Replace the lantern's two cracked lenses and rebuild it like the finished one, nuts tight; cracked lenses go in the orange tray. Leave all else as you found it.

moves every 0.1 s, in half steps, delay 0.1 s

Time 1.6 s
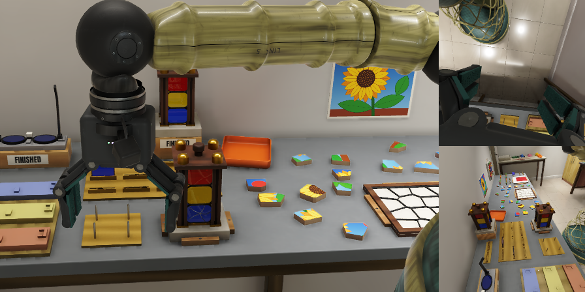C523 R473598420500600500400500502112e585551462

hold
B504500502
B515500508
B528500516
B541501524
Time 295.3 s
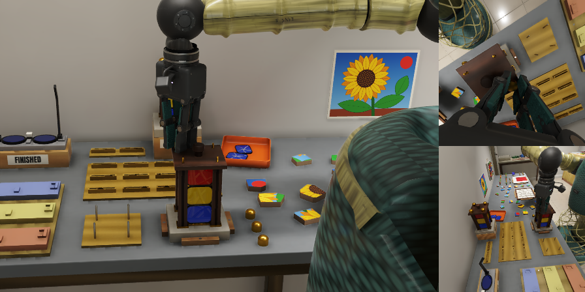C523 R485612519500600500428500569017e604551533

R501500498500606500500
R501498498500606500500
R501498498498604499500
R501498498498604499500
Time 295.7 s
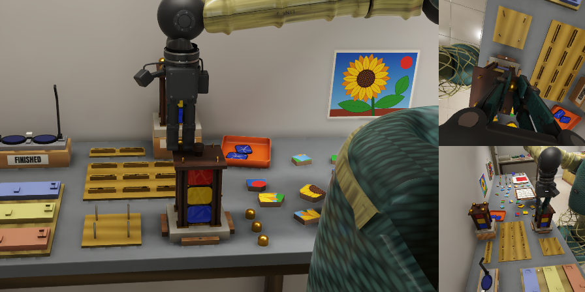C523 R485612519500600500498500600017e605543529

R501498498501606498500
R501498498501606498500
R501498498501606498500
R501498498501606498500
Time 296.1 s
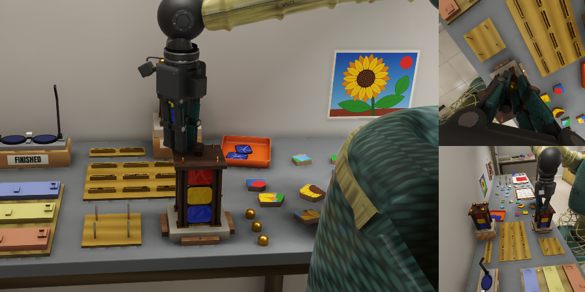C523 R485612519500600500570500571017e603533523

R501498498500604500500
R501498498500604500500
R501498498501606498500
R501498498501606498500
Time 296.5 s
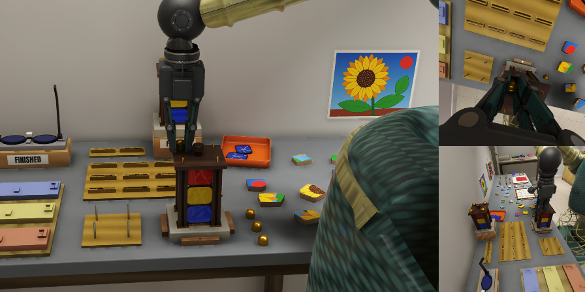C523 R485612519499600500600501500017e601522515

R501498498499604497500
R501498498501604498500
R501498498501606498500
R501498498501606498500
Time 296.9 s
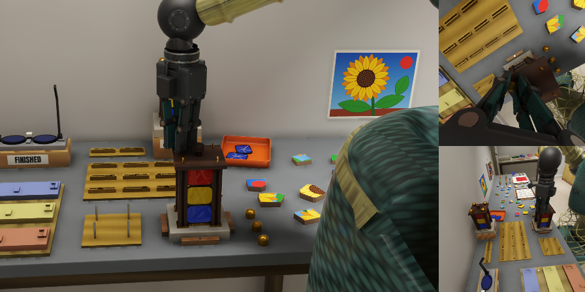C523 R485612519499600500570500429017e596511505

R500498500501602498500
R500498500501586498500
R500498500501572498500
R500498500500564500500e467468439
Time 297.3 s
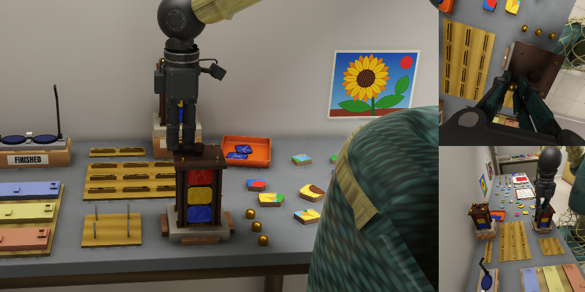C523 R485612519500600500507500400017e590502492

R502498501500544500500e467472441
R500498500501518498510
R500498500501504498508
hold
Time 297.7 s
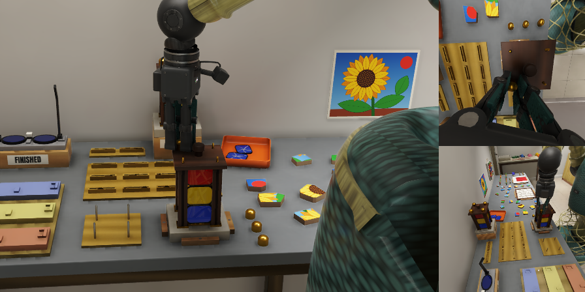C523 R485612519500600500481500402020e584497482

R501498498
hold
hold
R503480504500482500500
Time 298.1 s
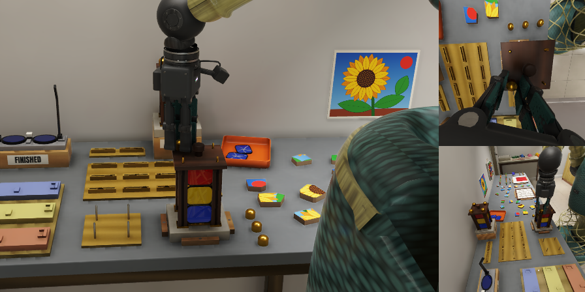C523 R485611519500600500481500402025e584497482

R502464505500462500500
R501474503500434500500
R500492500500408500500
R497500501500394500500
